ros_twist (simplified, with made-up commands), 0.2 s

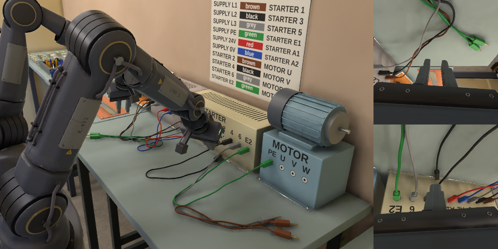R 572 -126 78, 57 27 -77, -42 91 0, 0. L 460 252 102, 9 49 -87, -98 17 -1, 21. Base. Camera 6 -831 526, 52 76 -39, 83 -56 0

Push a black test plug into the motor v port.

right_twist: {linear: {x: 0.000, y: 0.000, z: 0.000}, angular: {x: 0.00, y: 0.00, z: 0.00}}
right_gripper: {position: 0.000}
left_twist: {linear: {x: -0.111, y: 0.013, z: -0.009}, angular: {x: 0.00, y: -0.01, z: 1.11}}
left_gripper: {position: 0.021}
cmd_vel: {linear: {x: 0.000, y: 0.000}, angular: {z: 0.00}}
